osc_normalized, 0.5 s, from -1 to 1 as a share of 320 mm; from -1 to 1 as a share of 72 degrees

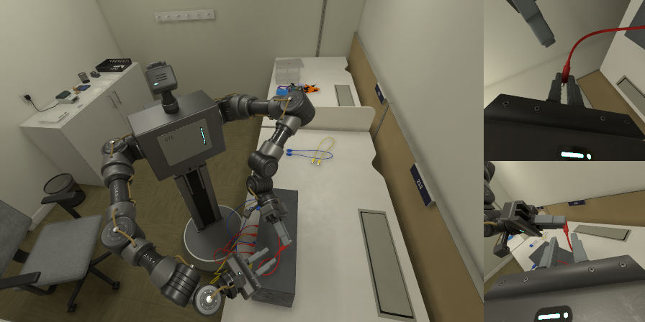R 699 21 432, -7 98 -17, 98 5 -17, 26. L 692 99 433, 94 -16 -30, -16 56 -81, 11. Base. Camera 925 -137 1127, -63 31 -71, 52 85 -9

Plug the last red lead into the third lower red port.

[-0.001, 0.098, -0.025, 0.004, -0.009, 0.007, 0.54, 0.000, 0.000, 0.000, 0.000, 0.000, 0.000, 0.99, 0.000, 0.000, 0.000]
